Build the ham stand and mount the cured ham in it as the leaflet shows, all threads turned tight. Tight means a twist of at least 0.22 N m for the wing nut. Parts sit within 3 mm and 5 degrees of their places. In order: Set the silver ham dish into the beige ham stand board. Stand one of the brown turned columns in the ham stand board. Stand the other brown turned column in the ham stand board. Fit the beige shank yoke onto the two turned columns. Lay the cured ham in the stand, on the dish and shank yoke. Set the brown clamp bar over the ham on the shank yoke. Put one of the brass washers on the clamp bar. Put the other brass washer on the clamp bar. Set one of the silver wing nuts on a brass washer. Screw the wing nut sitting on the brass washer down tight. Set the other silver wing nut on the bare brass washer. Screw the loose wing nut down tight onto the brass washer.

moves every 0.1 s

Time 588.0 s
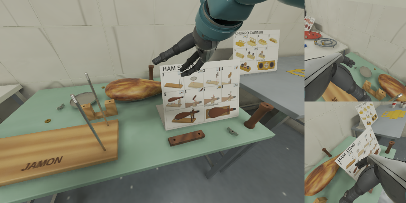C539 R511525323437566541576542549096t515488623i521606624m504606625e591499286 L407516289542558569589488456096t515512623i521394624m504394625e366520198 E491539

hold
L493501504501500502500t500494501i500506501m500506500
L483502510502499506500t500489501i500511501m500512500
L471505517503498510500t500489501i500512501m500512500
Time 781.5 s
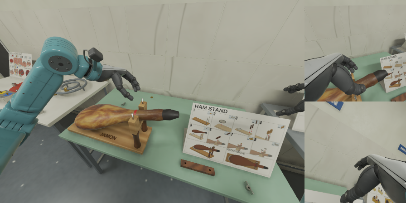C537 R619555324505577564554445563090t515494624i521599625m504599625e588596249 L479551334558581488478501402050t515486624i521421625m504420625e388560299 E514537

B489432492
B489434492
B490436493
B491439493
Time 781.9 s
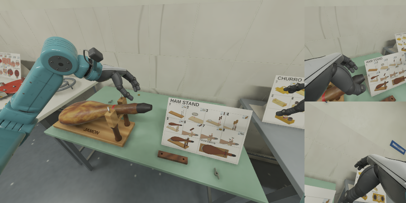C537 R619555324505577564554445563090t515494624i521599625m504599625e588596249 L479551334558581488478501402050t515486624i521421625m504420625e389560299 E514537

B491443493
B492449494
B493454495
B494460496
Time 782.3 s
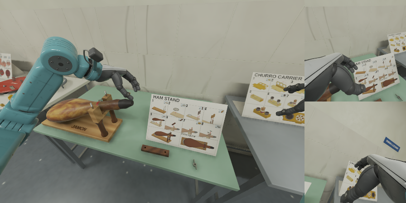C537 R619555324504577564554445563090t515494624i521599625m504599625e589596249 L479551334558581488478501402050t515486624i521421625m504420625e390560299 E514537

B495467496
B496475497
B497483498
B498491499
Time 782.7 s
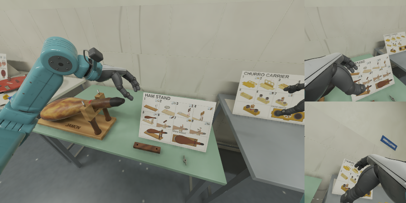C537 R619555324504577564554445563090t515494624i521599625m504599625e591596248 L479551334558581488478501402050t515486624i521421625m504420625e392560298 E514537

hold
hold
hold
hold
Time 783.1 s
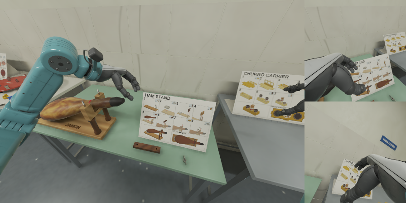C537 R619555324505577564554444563090t515494624i521599625m504599625e591596248 L479551334558581488478501402050t515486624i521421625m504420625e393560298 E514537

hold
L500513500
L500528500
L500542500
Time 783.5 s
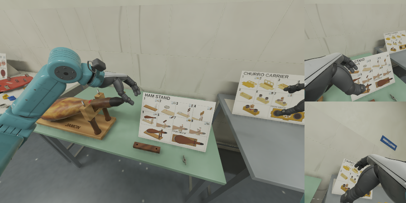C537 R619555324505577564554444563090t515494624i521599625m504599625e591596248 L480558334558581488478501402050t515486624i521421625m504420625e391563296 E514537

L500549500
L500554500
L501555500
L500555500
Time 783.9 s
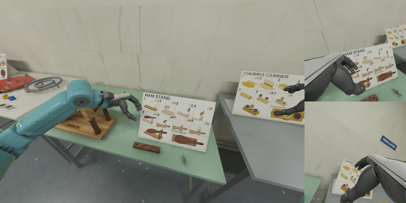C537 R619555324504577564554445563090t515494624i521599625m504599625e591596248 L480581334558581487478501403050t515486624i521421625m504420625e386571287 E514537

L500555500
L500556500
L501556500
L501555500
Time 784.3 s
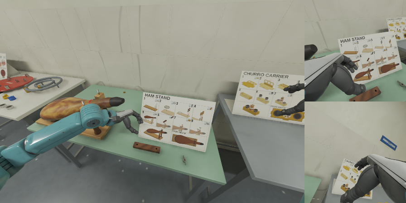C537 R619555324505577564554445563090t515494624i521599625m504599625e591596248 L480602334558581487478501403050t515486624i521421625m504420625e385579279 E514537

L500555500
L500555500499500501500
L500552500
L500541500
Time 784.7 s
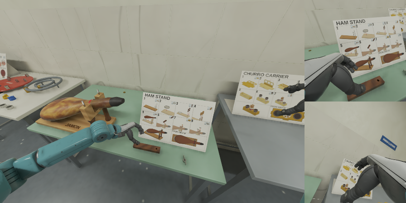C537 R619555324505577564554445563090t515494624i521599625m504599625e591596248 L480627334557581486477499403050t515486624i521421625m504420625e388587273 E514537

L500528500
L500517500
L500511500
L500506500
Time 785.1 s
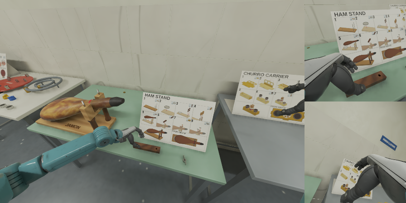C537 R619555324505577564554444563090t515494624i521599625m504599625e591596248 L480633334557581486477500403050t515486624i521421625m504420625e389590271 E514537

L500503500
hold
hold
hold
L507510499e506505501
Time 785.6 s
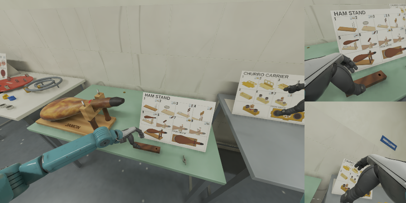C537 R619555324505577564554444563090t515494624i521599625m504599625e591596248 L480634334557581487478500403050t515486624i521421625m504420625e390590271 E514537

L514521497e513513499
L517524496e517516497
L515521497e516515496
L511517498501499500500e513512497
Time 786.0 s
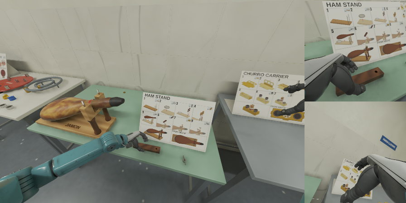C537 R619555324505577564554444563090t515494624i521599625m504599625e591596248 L486643333557581486477500403050t515486624i521421625m504420625e396596271 E514537

L508513498
L505507499
hold
hold
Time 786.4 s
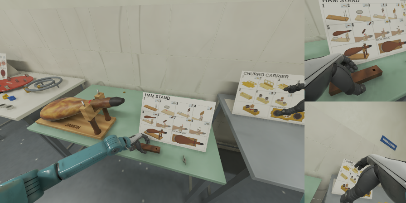C537 R619555324505577564554444563090t515494624i521599625m504599625e591596248 L489646333557581488478501402050t515486624i521421625m504421625e398598270 E514537

hold
Lt500494500i500505500m500505500
hold
Li500505500
Lt500496500i500505500m500504500
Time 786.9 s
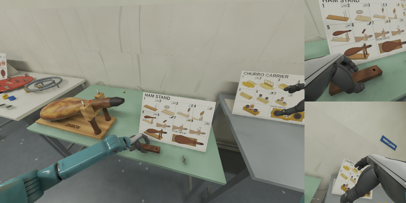C537 R619555324505577564554444563090t515494624i521599625m504599625e591596248 L489646333557581488478501402040t515481624i521426626m504425625e398598270 E514537

Lt500496500i500506500m500504500
Lt500496500i500505500m500504500
Lt500496500i500506500m500504500
Lt500496500i500506500m500504501
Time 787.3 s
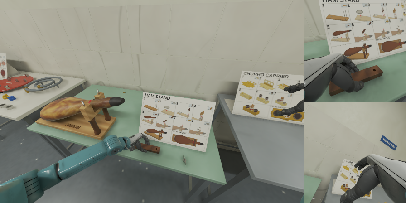C537 R619555324505577564554444563090t515494624i521599625m504599625e591596248 L489646333557581488478501402031t515477624i521432626m505429625e398598270 E514537

Lt500496500i500501500m500504501
Lt500501500m499504501
Lm499505500
Lt500493499i500506499m500502499
Lt502479494i499514496m500505497
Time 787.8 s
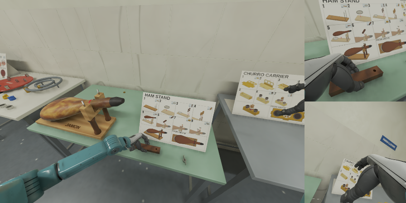C537 R619555324505577564554444563090t515494624i521599625m504599625e591596248 L489646333557581488478501402030t515477625i521433626m504433626e398598270 E514537

Lt503467489i499520493m500508496
Lt503465487i499523492m500511496
hold
L500496500
L500487500
L500478501t504470489i499521493m500509497
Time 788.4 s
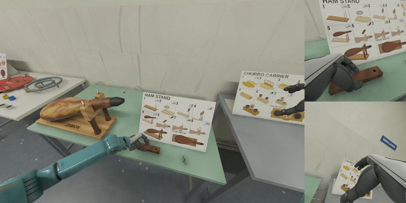C537 R619555324505577564554445563090t515494624i521599625m504599625e591596248 L488644332557581488478500402026t514474624i521434626m504433625e398598270 E514537

L500474501t503476493i499516495m500507498
L500474500t503475492i499517494
L500475500t504471490i499520493m501509497
L501481500499501500500t504468488i499522492m501510496
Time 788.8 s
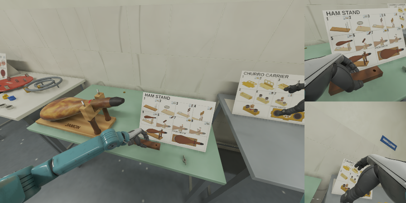C537 R619555324505577564554444563090t515494624i521599625m504599625e591596248 L488633332557581488478500402026t514474624i521434626m504433625e395595272 E514537

Lt504467487i499523491m500511496
Lm500511496
hold
hold
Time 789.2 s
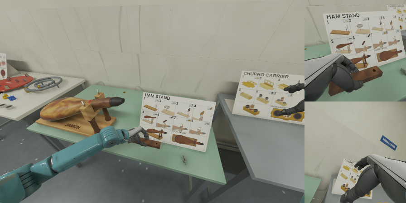C537 R619555324505577564554444563090t515494624i521599625m504599625e591596248 L489631332557581487478500403026t515474624i520434626m504433625e395594273 E514537

L498487501500498501500
L497472502500497501500
L497459503499495502500
L496452504498494502500
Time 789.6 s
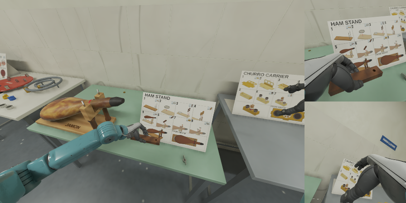C537 R619555324505577564554444563090t515494624i521599625m504599625e591596248 L487621333556582489482499402026t515474624i520434626m504433625e395592275 E514537

L496448504498494502500
L496447505498494503500e502483524
L495446505498494503500
L495446504498494503500
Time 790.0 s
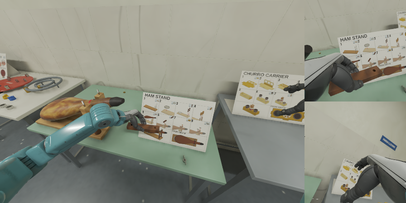C537 R619555324505577564554444563090t515494624i521599625m504599625e591596248 L485599335554584492491496400026t515474624i520434626m504433625e396586284 E514537

L496447504498494502500
L496446505498494502500
L493447506498493503500
L489449509498492503500
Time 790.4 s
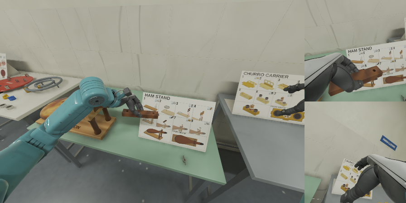C537 R619555324505577564554444563090t515494624i521599625m504599625e591596248 L483577337552585495501493400026t515474624i520434626m504433625e401577296 E514537

L482456516498489503500e507469522
L474464522498487504500e495465514
L466477528499485504500e487471505
L461488531500483503500e486482498
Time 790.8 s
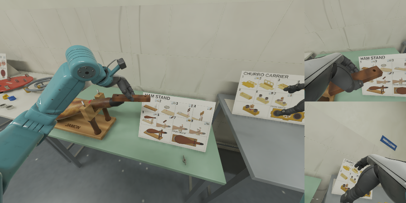C537 R619555324505577564554444563090t515494624i521599625m504599625e591596248 L472562346548588502520491402026t515474624i520434626m504433625e400564302 E514537

L460497530500482502500e486491495
L460500528501482502500
L461503522502482501500
L463503518503481501500
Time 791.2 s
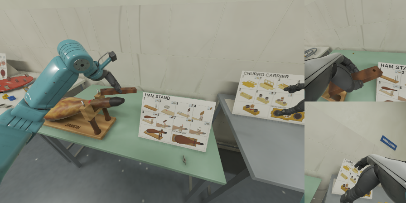C537 R619555324505577564554445563090t515494624i521599625m504599625e591596248 L456561358544589514544492411026t515474624i520434626m504433625e395561299 E514537

L465504514503481500500
L467504511503482500500
L468505508504482500500
L469504506504482499500
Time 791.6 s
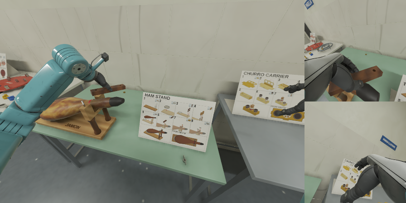C537 R619555324505577564554444563090t515494624i521599625m504599625e591596248 L441563364538587530567496426026t515474624i520434626m504433625e390561296 E514537

L470505505504482499500
L470505505504482499500
L470505505504481499500
L470505504504481499500
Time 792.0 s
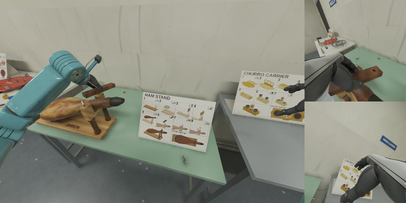C537 R619555324505577564554444563090t515494624i521599625m504599625e591596248 L428565367531585544584498446026t515474624i520434626m504433625e387562292 E514537

L471505504504482500500
L472505505504483500500e495499495
L475505505503485499500e496498496
L479504503503487499500
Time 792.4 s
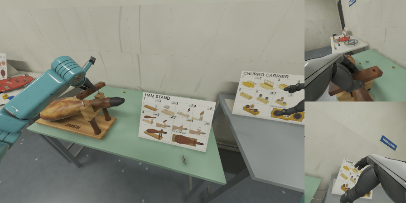C537 R619555324505577564554444563090t515494624i521599625m504599625e591596248 L416567369519582555595499468026t515474624i520434626m504433625e384562290 E514537

L486503502502491500500
L491501502501494500500
L496501501
L498500500501498500500
